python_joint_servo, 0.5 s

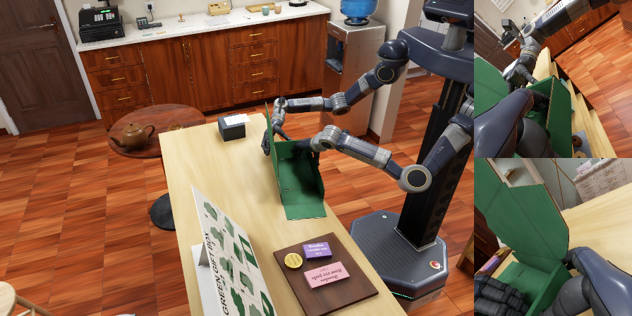R joints 59 44 -52 62 103 -70 -1, 570 -255 58, -4 93 -36, 100 3 -5, 96, tips 14 -13 122, 21 106 124, 4 107 125, -12 107 122, -28 105 102. L joints 0 57 -54 67 70 -68 -38, 500 -142 38, 1 -12 -99, -8 99 -12, 96, tips 15 12 123, 21 -105 124, 4 -107 125, -13 -107 122, -28 -104 102. Torso joints 557. Base. Camera 1141 833 914, -26 -76 -60, -93 37 -7
right.servo_j([1.033, 0.776, -0.916, 1.088, 1.800, -1.218, -0.014])
right.gripper.move(0.096)
right.move_thumb(0.014, -0.013, 0.122)
right.move_index(0.021, 0.106, 0.124)
right.move_middle(0.004, 0.107, 0.125)
right.move_ring(-0.012, 0.107, 0.122)
right.move_little(-0.028, 0.105, 0.102)
left.servo_j([0.002, 0.998, -0.939, 1.165, 1.227, -1.186, -0.659])
left.gripper.move(0.096)
left.move_thumb(0.015, 0.012, 0.123)
left.move_index(0.021, -0.105, 0.124)
left.move_middle(0.004, -0.107, 0.125)
left.move_ring(-0.013, -0.107, 0.122)
left.move_little(-0.028, -0.104, 0.102)
torso.move(0.557)
base.move(0.000, 0.000, 0.000)

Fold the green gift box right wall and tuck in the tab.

right.servo_j([1.030, 0.775, -0.916, 1.089, 1.799, -1.215, -0.013])
right.move_thumb(0.015, -0.012, 0.122)
right.move_index(0.021, 0.105, 0.124)
right.move_middle(0.004, 0.106, 0.125)
right.move_ring(-0.012, 0.107, 0.121)
left.servo_j([-0.061, 1.000, -0.949, 1.112, 1.202, -1.149, -0.642])
left.gripper.move(0.095)
left.move_thumb(0.015, 0.011, 0.123)
left.move_index(0.021, -0.106, 0.124)
left.move_middle(0.005, -0.106, 0.125)
